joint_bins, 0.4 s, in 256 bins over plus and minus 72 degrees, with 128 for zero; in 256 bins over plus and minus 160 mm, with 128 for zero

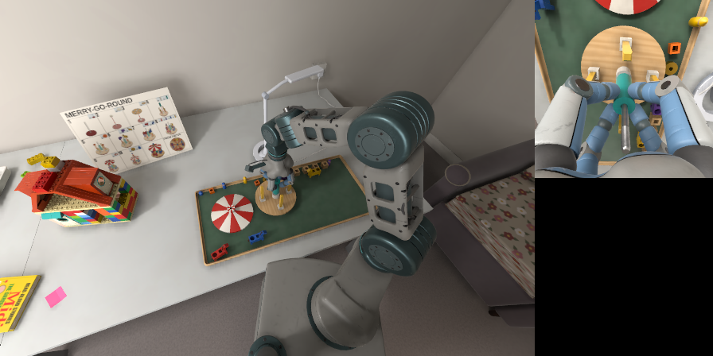R joints 33 -85 24 107 3 50 65, 444 199 882, 2 -2 -100, 97 -26 3, 22, tips 0 -20 157, 21 0 157, 0 21 157, -21 0 157. Torso joints 565. Base. Head 8 55. Camera 12 173 1526, 57 8 -82, 14 -99 0

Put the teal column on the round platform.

128 128 130 128 128 126 128 36 128 122 130 140 128 133 128 138 133 118 128 133 128 128 128 128 128 128
